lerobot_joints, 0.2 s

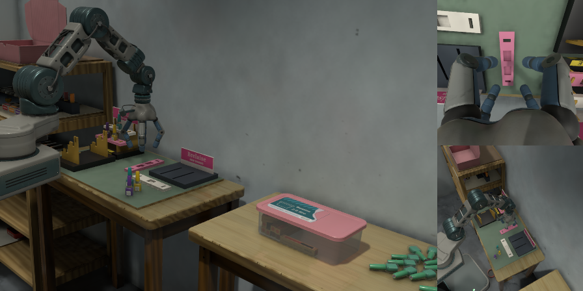R joints -17 29 38 99 1 43 -47, 619 -43 101, -1 -1 -100, 83 56 -1, 73, tips 0 -46 158, 46 0 157, 0 46 157, -46 0 157. Torso joints 585. Camera -843 -1137 635, 85 45 -28, 48 -88 4
{"j1.pos": -16.8, "j2.pos": 28.9, "j3.pos": 38.1, "j4.pos": 99.1, "j5.pos": 1.0, "j6.pos": 43.1, "j7.pos": -46.7, "grip.pos": 45, "thumb_x.pos": 0.0, "thumb_y.pos": -46.0, "thumb_z.pos": 157.7, "index_x.pos": 45.7, "index_y.pos": 0.0, "index_z.pos": 157.5, "middle_x.pos": 0.0, "middle_y.pos": 45.9, "middle_z.pos": 157.3, "ring_x.pos": -45.6, "ring_y.pos": 0.0, "ring_z.pos": 157.4, "t1.pos": 584.5}

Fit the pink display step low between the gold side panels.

{"j1.pos": -15.5, "j2.pos": 29.0, "j3.pos": 41.6, "j4.pos": 98.5, "j5.pos": -0.1, "j6.pos": 40.1, "j7.pos": -47.4, "grip.pos": 45, "thumb_x.pos": 0.0, "thumb_y.pos": -46.0, "thumb_z.pos": 157.6, "index_x.pos": 45.8, "index_y.pos": 0.0, "index_z.pos": 157.4, "middle_x.pos": 0.0, "middle_y.pos": 46.0, "middle_z.pos": 157.2, "ring_x.pos": -45.7, "ring_y.pos": 0.0, "ring_z.pos": 157.4, "t1.pos": 584.6}
